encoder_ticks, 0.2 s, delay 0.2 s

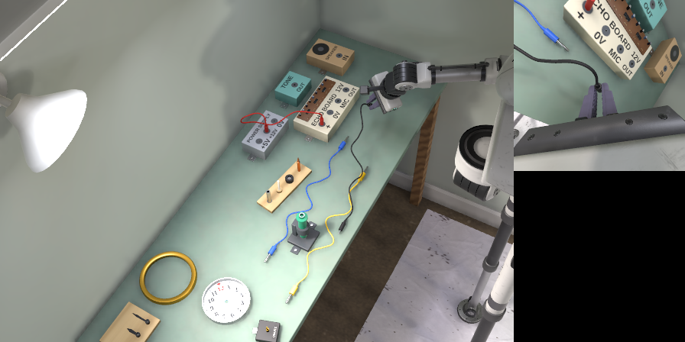R joints 112 93 -94 129 68 -65 -24, 588 -327 104, 44 -21 -87, 61 -65 46, 10. Torso joints 613. Base. Camera 288 1021 1669, 28 -52 -81, -93 -35 -10
3327,3101,982,3513,2825,1313,1778,10,613,0,0,2048

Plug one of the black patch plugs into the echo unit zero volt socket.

3322,2982,1009,3492,2762,1353,1991,0,614,0,0,2048
